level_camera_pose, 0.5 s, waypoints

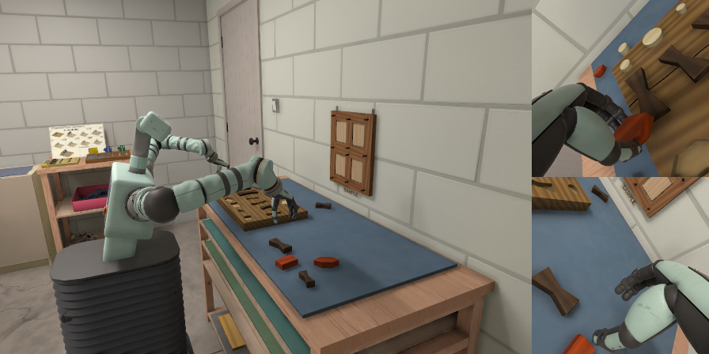R 45 418 1011, 2 100 -3, 78 1 63, 50, tips 13 8 104, 17 70 106, 4 71 105. L -235 475 1724, 0 100 -1, -87 0 -50, 22, tips 13 -21 104, 17 -56 105, 3 -56 105. Base. Camera 568, -1 27 96, 100 3 0
R511605503502600497578501563050t500500500i500500500m500500500 L441619681500600499413500450022t500500500i500500500m500500500 B500500500

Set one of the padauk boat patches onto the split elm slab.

R512605503502600496578501562050 L442619681500600499413500450008t502481494i500511497m500507498 B454460500
